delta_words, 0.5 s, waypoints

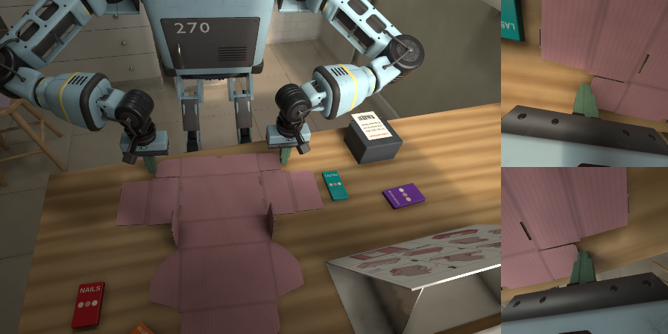R -253 668 546, -2 100 -1, -99 -2 -11, 0. L 121 668 590, 1 100 1, -99 2 -12, 0. Base. Camera 683, 3 77 64, 100 -3 0

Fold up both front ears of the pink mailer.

R right 14 up 33 away 2 tipright 1 open 1 L left 15 up 33 near 1 tipleft 2 B500500500
